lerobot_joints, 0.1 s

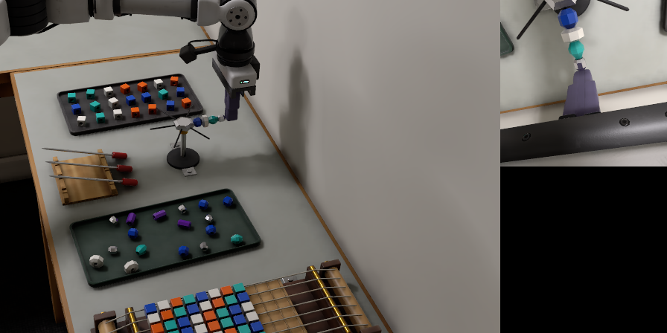R joints -34 91 91 63 89 89 161, 890 30 94, 1 0 -100, 18 98 0, 0. Torso joints 636. Base. Camera 279 -969 930, 43 64 -64, 86 -50 7
{"j1.pos": -34.4, "j2.pos": 90.9, "j3.pos": 91.4, "j4.pos": 63.4, "j5.pos": 88.5, "j6.pos": 88.7, "j7.pos": 161.1, "grip.pos": 0, "t1.pos": 636.4, "forward.pos": 0.0, "left.pos": 0.0, "turn_left.pos": 0.0}

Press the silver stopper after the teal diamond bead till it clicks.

{"j1.pos": -35.6, "j2.pos": 91.0, "j3.pos": 91.4, "j4.pos": 65.6, "j5.pos": 88.5, "j6.pos": 88.6, "j7.pos": 160.1, "grip.pos": 0, "t1.pos": 636.4, "forward.pos": -0.1, "left.pos": 0.0, "turn_left.pos": 0.0}
